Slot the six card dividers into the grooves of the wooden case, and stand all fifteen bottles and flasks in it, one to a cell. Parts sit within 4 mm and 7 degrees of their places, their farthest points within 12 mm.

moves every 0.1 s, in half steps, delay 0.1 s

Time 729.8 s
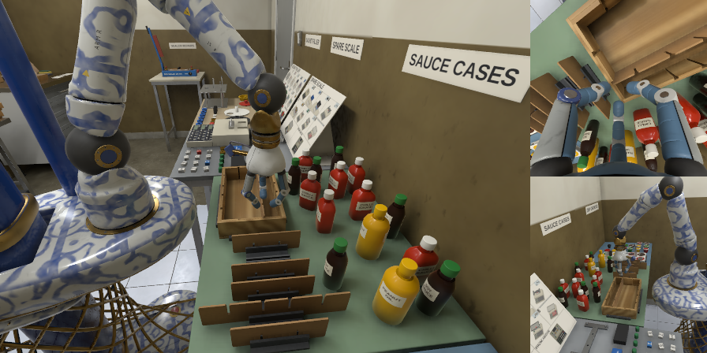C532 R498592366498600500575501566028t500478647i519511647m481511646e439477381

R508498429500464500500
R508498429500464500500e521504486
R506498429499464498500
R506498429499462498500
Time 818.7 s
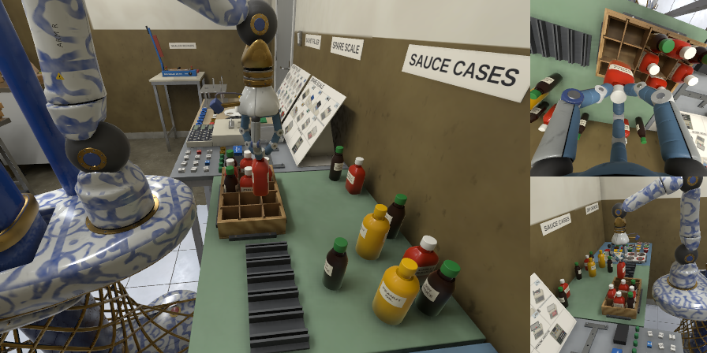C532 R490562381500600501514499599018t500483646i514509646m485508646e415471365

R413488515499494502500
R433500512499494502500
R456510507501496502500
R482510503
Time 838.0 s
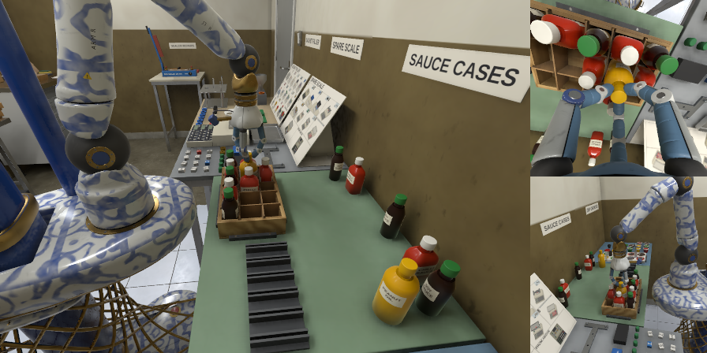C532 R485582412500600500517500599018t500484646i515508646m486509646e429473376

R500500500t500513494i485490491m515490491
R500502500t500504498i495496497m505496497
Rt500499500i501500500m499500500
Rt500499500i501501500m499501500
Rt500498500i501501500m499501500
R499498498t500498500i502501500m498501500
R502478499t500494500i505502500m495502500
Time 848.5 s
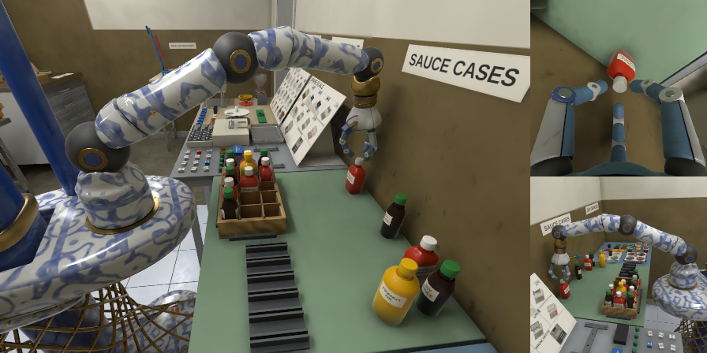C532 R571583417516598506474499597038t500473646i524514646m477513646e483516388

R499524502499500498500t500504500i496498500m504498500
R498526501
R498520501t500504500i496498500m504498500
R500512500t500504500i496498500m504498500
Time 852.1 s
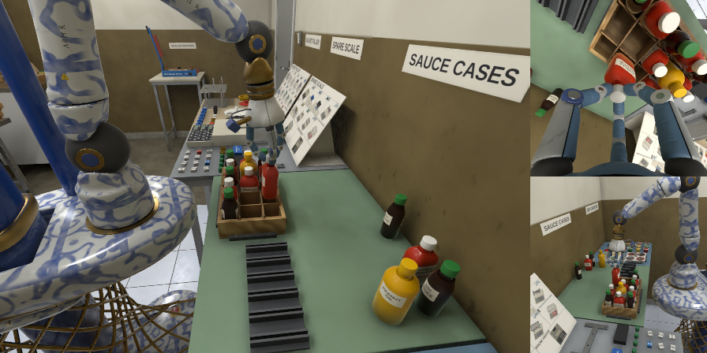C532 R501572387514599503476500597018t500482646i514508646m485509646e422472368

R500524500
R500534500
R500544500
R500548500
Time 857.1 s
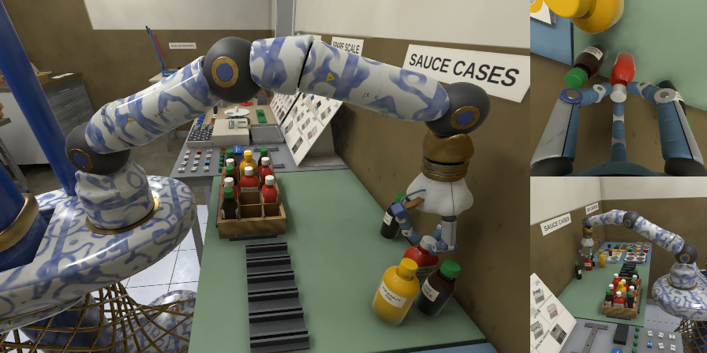C532 R577589334518598496509502600023t500482647i517510647m483509647e487517354

Rt500502499i498499499m503498499
Rt500506497i492495496m509495495
Rt500511494i486492492m515491491
Rt500513493i484491490m516491490
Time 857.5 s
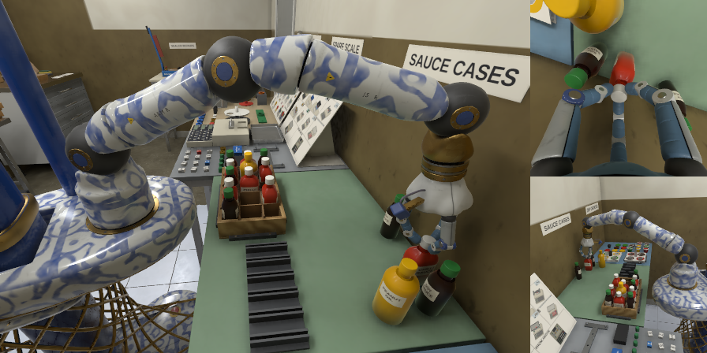C532 R577589334518598496509502600019t500483646i516509646m485508646e487517354

R500498500i484491491
R498492501t500512494
R485480506
R469466513m515491492
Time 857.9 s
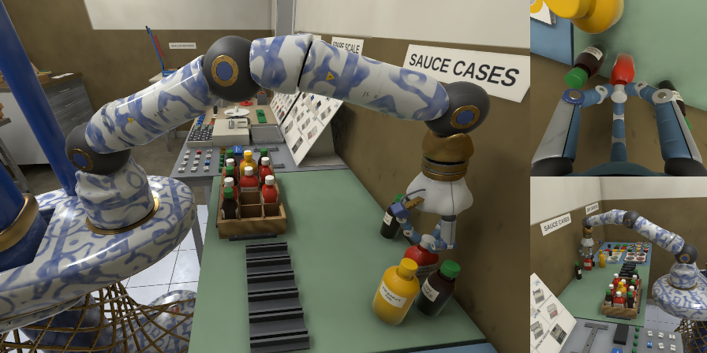C532 R576587334518598496509502600018t500484646i516509646m486508646e485515355

R443458525500502500500
R422460533
R409464539501502502500
R406466540
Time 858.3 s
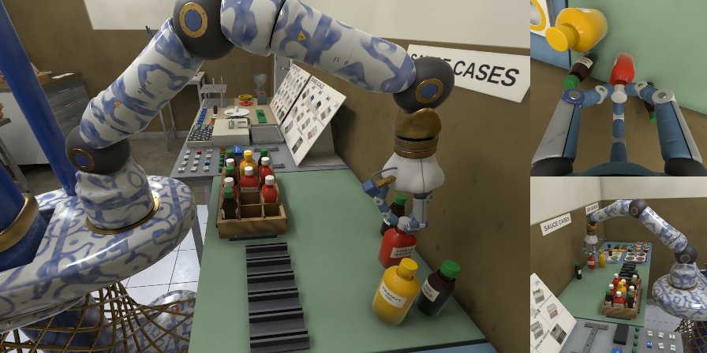C532 R561580341519598496510502599018t500484646i516509646m485508646e472497360

R404468541501502504500
R402470542
R404472543
R404472543501500504500
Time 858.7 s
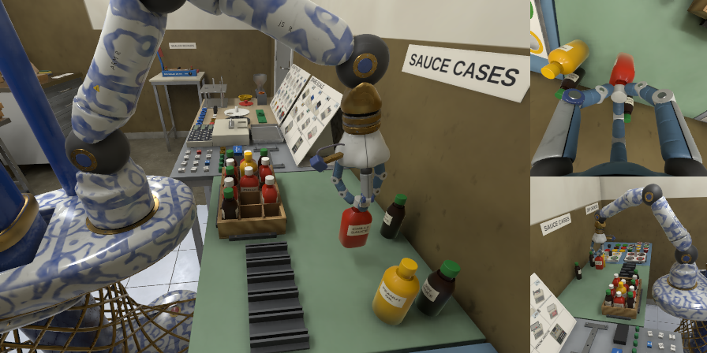C532 R541574350518598496511502599018t500484646i516509646m485508646e454482365

R404474541502502506500
R404474543
R404474543
R404474543501502504500
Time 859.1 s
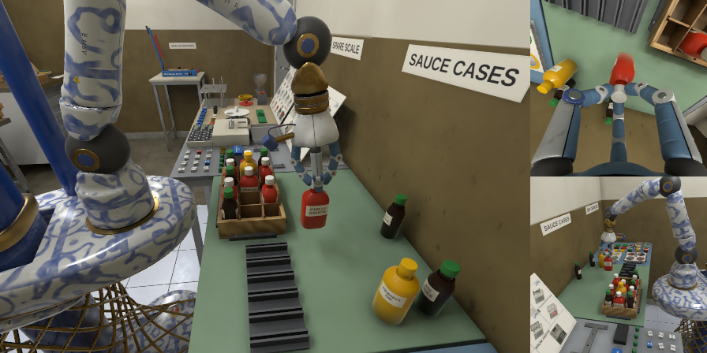C532 R520568358517598496512502599018t500484646i516509646m485508646e435474366

R404476543
R404476543
R408478540501502504500
R413482538
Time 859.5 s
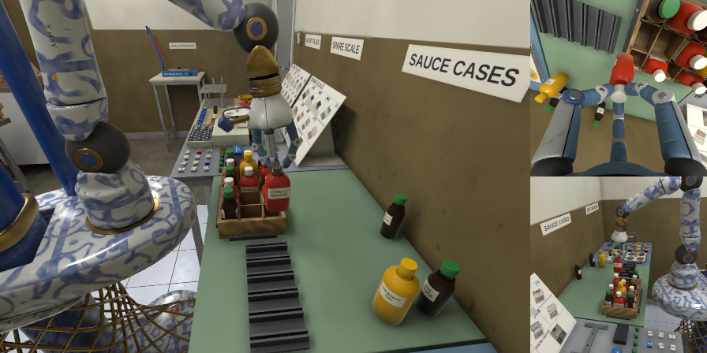C532 R500564367516599497513501599018t500484646i516509646m485508646e415471365

R432490531
R456496521499500504500
R478498511
R493500504
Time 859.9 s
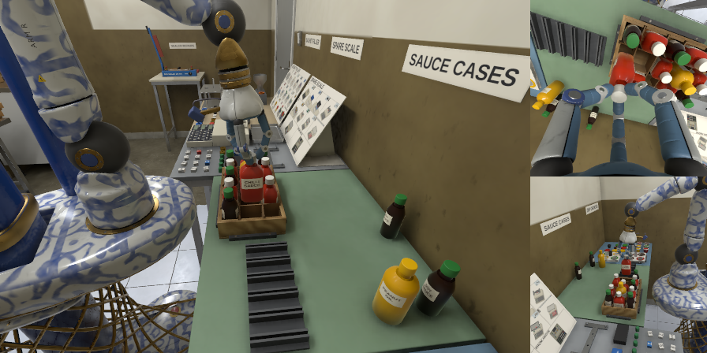C532 R489563372514599496513502599018t500484646i516509646m485508646e405472363

hold
hold
R502514499502502499500
R501532498
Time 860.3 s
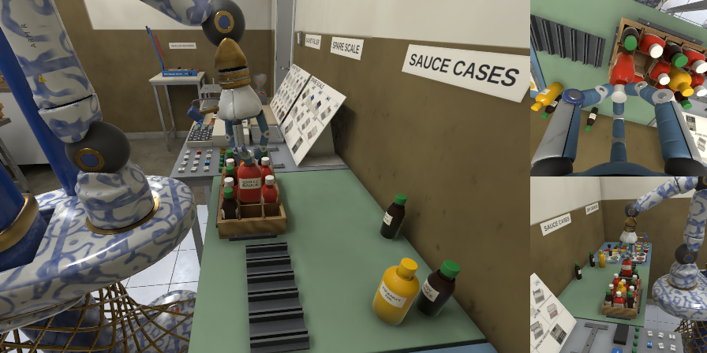C532 R489564372514599497514501599018t500484646i516509646m485508646e406472364

R499540498500502500500
R500538500
R500532500
R500530500
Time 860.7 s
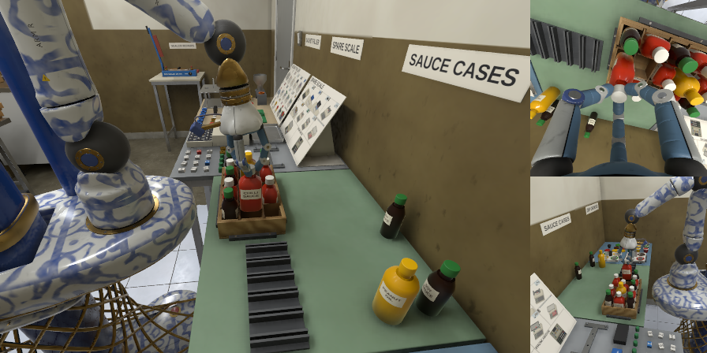C532 R489573372514599496515502599018t500484646i516509646m485508646e410471364

R500534500
R500542500
R500548500
R500548500
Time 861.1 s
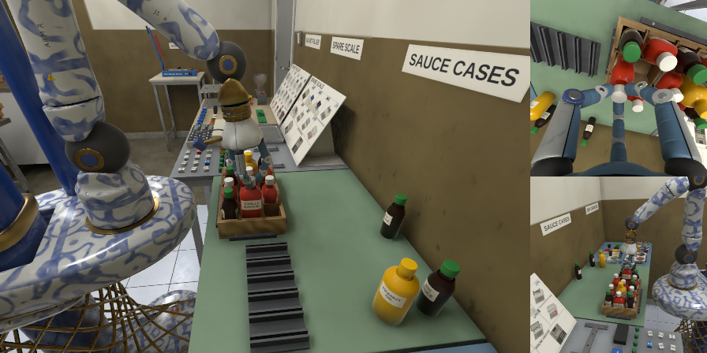C532 R489581372514599496515502599018t500484646i516509646m485508646e416471366

R500534500
R498520501
R498508501
hold
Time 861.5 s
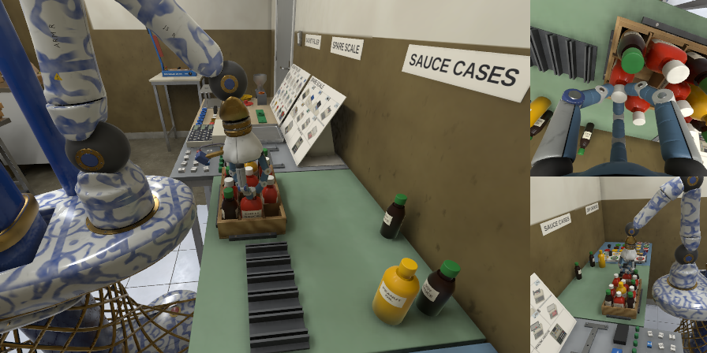C532 R489587372514599496515501599018t500484646i516509646m485508646e419472366

hold
hold
R500500500t500506497i492495496m508495496
R502502499t500499500i499500500m501500500
Ri501500500m499500500
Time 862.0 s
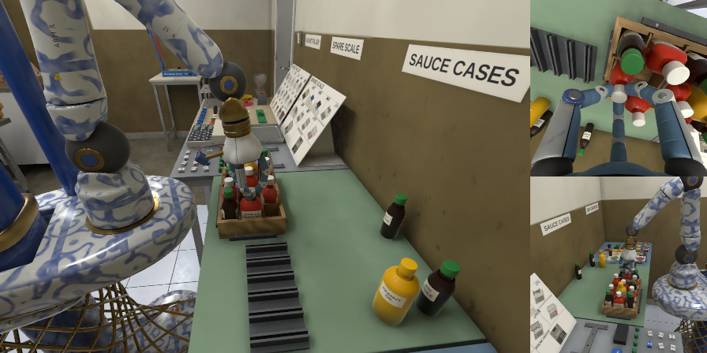C532 R489587372514599496515501599019t500483646i516509646m485508646e420472366

Rt500499500i501501500m499501500
Rt500498500i501501500m498501500
R500496500t500497500i502501500m498501500
R501476498t500493500i507504500m493504500
R508456491t500493500
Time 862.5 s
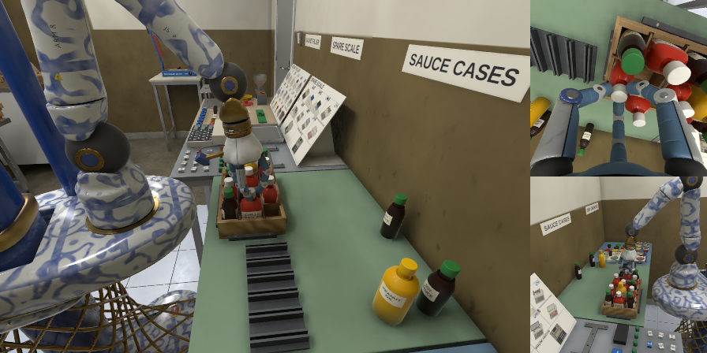C532 R490585372514599496515501599028t500478646i520511646m482510647e418471366

R530450474i504502500
R555454454501500504500
R572466441
R577476436499502504500
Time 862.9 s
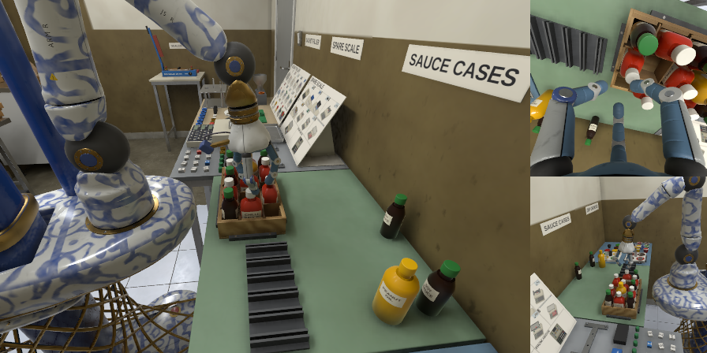C532 R498577365513599497515501599038t500473646i524514646m477513647e422472366

R577486436499502504500
R579490435501502504500
R580494432501502504500
R578494433501502504500
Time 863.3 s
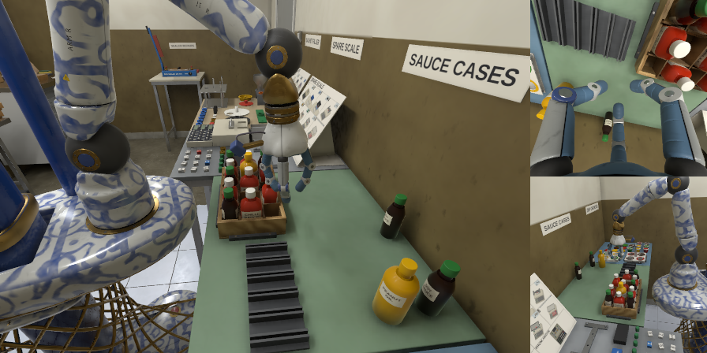C532 R514574352509600498516500599038t500473646i524514646m477513647e439476365

R579496435501500504500
R579498435501500502500
R581500434499502502500
R579502435499502504500
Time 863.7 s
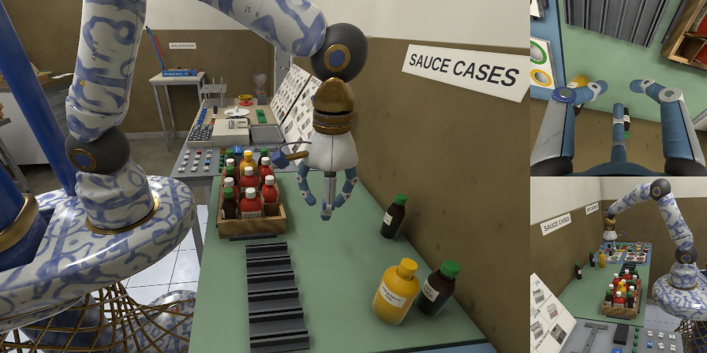C532 R533573336504600499517500599038t500473646i524514646m477513647e457484360

R579504435
R579506435501500502500
R574510439501502502500
R569514444501502502500
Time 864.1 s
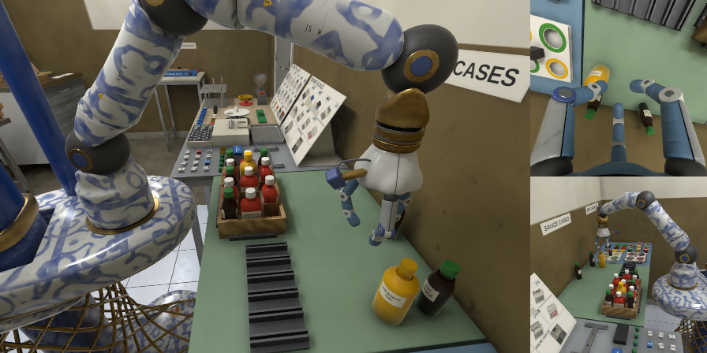C532 R547574324501600500517500599038t500473646i524514646m477513647e474499352

R550520458501500502500
R530522474
R514512492
hold
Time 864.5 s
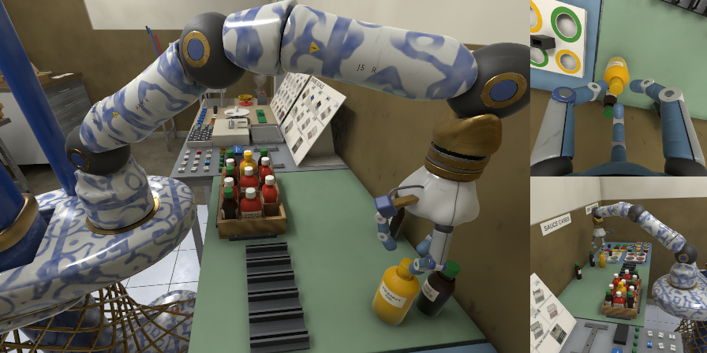C532 R556578316499600500517500599038t500473646i524514646m477513647e482511346

R502498499
hold
hold
R500512500t500502500i498499500m502499500
R500524500t500504500i496498500m504498500
